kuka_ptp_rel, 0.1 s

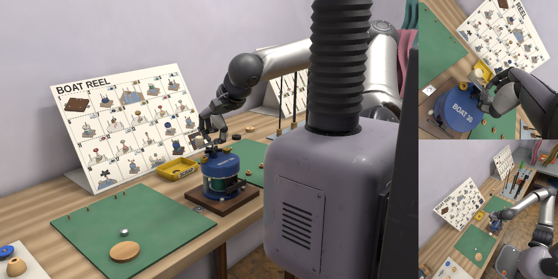R joints 152 59 48 137 -96 -69 77, 409 -128 129, 0 0 -100, 100 -4 0, 6, tips 15 25 91, 15 51 92, 5 37 54, -9 36 47. Torso joints 598. Base. Camera -158 409 429, 69 -64 -35, -69 -72 -5

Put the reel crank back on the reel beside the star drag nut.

PTP_REL {A1 -0.14, A2 -0.02, A3 -0.16, A4 0.15, A5 -0.32, A6 0.13, A7 0.25}
GRIP(0.0)
